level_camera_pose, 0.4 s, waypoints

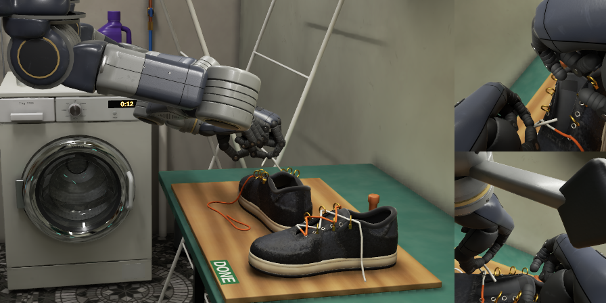R 68 376 1423, 55 82 15, 83 -55 -4, 9, tips 18 30 106, 18 64 108, 6 43 74, -10 40 66, -21 39 59. L 102 409 1498, 23 97 -9, -93 25 28, 0, tips 18 -39 107, 19 -51 109, 7 -45 63, -10 -43 56, -22 -42 51. Base. Camera 526, 1 25 97, 100 -3 0
R517594606555582515583445496009t500500500i500500500m500500500r500500500l500500500 L525602625523597491407525528000t500500500i500500500m500500500r500500500l500500500 B500500500

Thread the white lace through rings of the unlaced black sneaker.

R516603603562578510578438493010t500499500m500500499 L521605624507599491401508513000t501491496i502509495
